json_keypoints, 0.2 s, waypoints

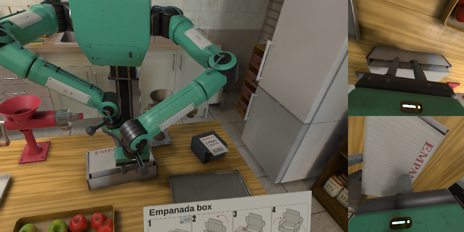R 469 52 84, -2 10 -100, -63 -77 -6, 0. L 578 104 79, -20 -13 -97, 26 -96 7, 40. Base. Camera 1143 191 717, -82 8 -57, 5 100 7
{"right": {"points": [471.0, 40.7, 203.7, 475.0, 60.1, 84.9, 462.3, 44.7, 83.7]}, "left": {"points": [602.2, 119.4, 195.2, 586.3, 75.3, 80.7, 570.5, 133.0, 76.4]}, "base": [0.0, 0.0, 0.000]}

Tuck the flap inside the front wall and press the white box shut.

{"right": {"points": [472.1, 40.3, 190.9, 475.0, 59.6, 72.0, 462.2, 44.1, 70.9]}, "left": {"points": [606.5, 120.1, 197.5, 588.1, 74.8, 83.9, 572.7, 132.6, 79.1]}, "base": [0.1, 0.1, 0.000]}
